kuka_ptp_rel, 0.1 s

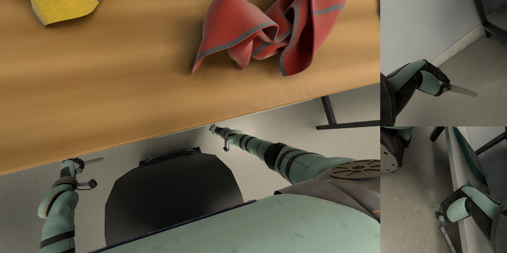R joints 26 26 -47 35 4 16 -1, 300 -296 110, 0 -19 -98, 69 71 -14, 4, tips 13 27 105, 15 50 105, 5 38 53. L joints -19 11 5 113 9 -35 34, 289 355 336, 0 0 -100, -94 -34 0, 2, tips 13 -33 103, 17 -45 104, 3 -51 106. Torso joints 6. Base. Head -15 55. Camera 307 -19 1010, 5 -15 -99, -22 -97 13

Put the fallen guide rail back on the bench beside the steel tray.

R: PTP_REL {A1 -0.23, A2 0.19, A3 0.02, A4 0.05, A5 -0.07, A6 0.28, A7 -0.09}
R: GRIP(0.0)
R: SET_thumb({thumb_x 1.2, thumb_y 0.2, thumb_z -0.7})
L: GRIP(0.0)
